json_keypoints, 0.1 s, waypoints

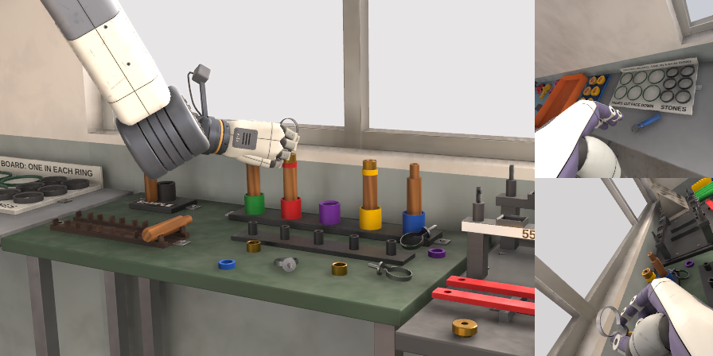R 498 -643 957, 68 -68 -28, -71 -70 -1, 3, tips 15 33 124, 16 57 126, 6 44 65, -10 42 58, -22 41 53. L 609 -5 1147, 0 0 -100, -100 0 0, 96, tips 15 12 123, 21 -106 124, 4 -106 125, -13 -107 122, -28 -104 102. Base. Camera -955 -277 1220, 95 -21 -22, -23 -97 -3
{"right": {"points": [416.3, -562.0, 990.6, 505.6, -635.5, 956.8, 489.6, -651.4, 956.6], "thumb": [15.1, 33.2, 124.0], "index": [16.1, 57.3, 125.7], "middle": [6.5, 44.2, 65.2], "ring": [-10.0, 42.1, 57.8], "little": [-22.0, 41.4, 52.6]}, "left": {"points": [609.4, -4.8, 1267.2, 551.3, -4.8, 1147.3, 667.3, -4.9, 1147.2], "thumb": [15.0, 12.0, 123.1], "index": [21.1, -105.6, 124.2], "middle": [4.0, -106.2, 125.3], "ring": [-12.6, -106.9, 121.5], "little": [-28.2, -104.4, 102.2]}, "base": [0.0, 0.0, 0.000]}

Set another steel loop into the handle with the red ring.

{"right": {"points": [416.4, -562.4, 985.8, 504.6, -636.4, 950.7, 490.5, -650.5, 950.7], "thumb": [16.1, 40.1, 122.2], "index": [17.1, 50.4, 123.6], "middle": [6.5, 44.1, 65.6], "ring": [-9.8, 42.4, 58.9], "little": [-21.6, 40.5, 52.8]}, "left": {"points": [609.5, -3.6, 1267.5, 551.4, -3.7, 1147.5, 667.4, -3.8, 1147.4]}, "base": [0.1, 0.1, -0.001]}
